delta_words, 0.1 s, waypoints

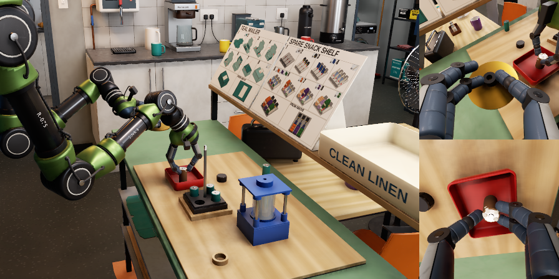R -75 577 1271, -2 100 8, -96 0 -26, 17, tips 0 -17 145, 12 18 147, -12 18 146. L -174 471 1415, 90 44 1, -16 33 -93, 19, tips 0 17 146, 12 -24 147, -12 -13 145. Base. Camera 644, 0 35 94, 100 -1 0

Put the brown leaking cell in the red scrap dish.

R right 1 up 1 near 1 open 3t500498500i500502500m500502500 L left 1 tipaway 0 close 15t500495498i500500500m500509496
